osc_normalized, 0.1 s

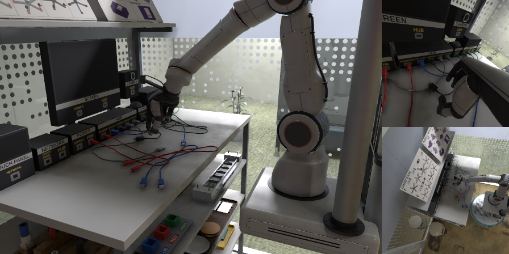R 626 -104 36, 22 19 -96, 64 -77 0, 33, tips 22 29 160, 22 104 162, 9 62 106, -14 57 94, -31 55 85. Base. Camera 2 884 415, 39 -87 -30, -91 -41 -1

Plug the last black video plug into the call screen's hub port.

[0.000, 0.019, 0.002, 0.025, -0.047, -0.094, 0.51, 0.000, 0.000, 0.000, 0.000, 0.000, 0.000, 0.000, 0.000, 0.000, 0.000, 0.000, 0.000, 0.000, 0.000, 0.000, 0.000, 0.000, 0.000]
